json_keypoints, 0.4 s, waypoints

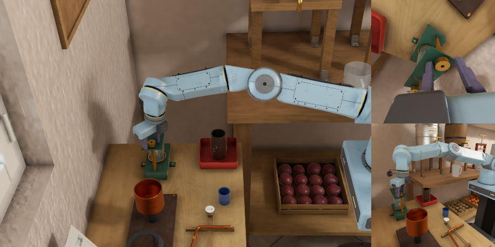R 798 -52 167, 9 -3 -100, 69 73 4, 40. Camera 544 1181 1224, 10 -78 -62, -100 -7 -6
{"arm": {"points": [787.5, -48.0, 286.3, 777.7, -73.6, 165.7, 819.0, -29.8, 168.1]}}

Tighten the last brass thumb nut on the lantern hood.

{"arm": {"points": [790.4, -45.9, 286.5, 787.7, -63.4, 166.3, 813.5, -36.5, 167.6]}}
